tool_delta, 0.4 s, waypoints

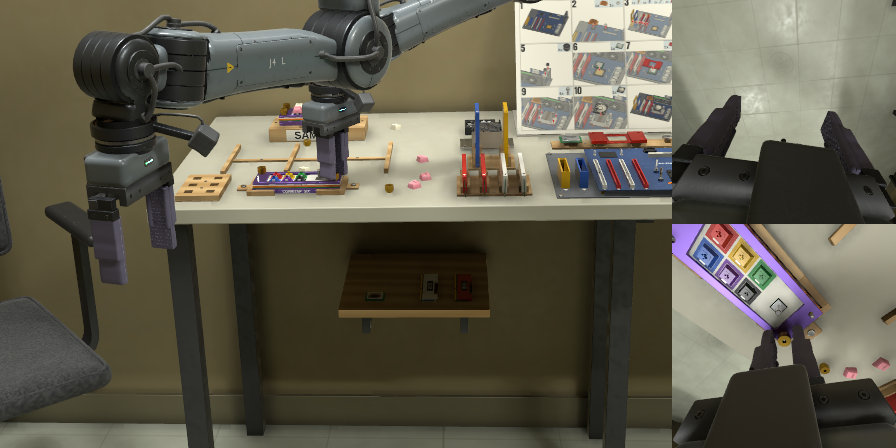R -31 576 1813, 0 100 0, 64 0 77, 21. L -236 447 1134, 0 100 0, 37 0 93, 94. Base. Camera 616, -2 35 94, 100 5 0

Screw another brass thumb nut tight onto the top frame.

R499500500501499395500 L500500500 B500500500
